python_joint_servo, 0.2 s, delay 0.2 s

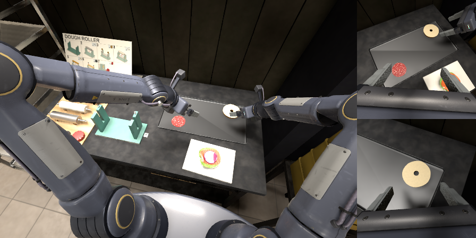R joints 3 46 -3 93 28 11 114, 624 -165 102, 51 31 -80, 52 -86 0, 105. L joints 11 19 28 120 130 -17 19, 484 96 231, 52 -34 -78, -54 -84 0, 110. Torso joints 494. Base. Camera 44 18 748, 58 14 -81, 24 -97 0
right.servo_j([0.045, 0.808, -0.049, 1.617, 0.482, 0.199, 1.982])
right.gripper.move(0.105)
left.servo_j([0.197, 0.332, 0.485, 2.091, 2.278, -0.295, 0.328])
left.gripper.move(0.110)
torso.move(0.494)
base.move(0.000, 0.000, 0.000)

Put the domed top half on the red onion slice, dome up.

left.servo_j([0.227, 0.318, 0.495, 2.091, 2.284, -0.268, 0.302])
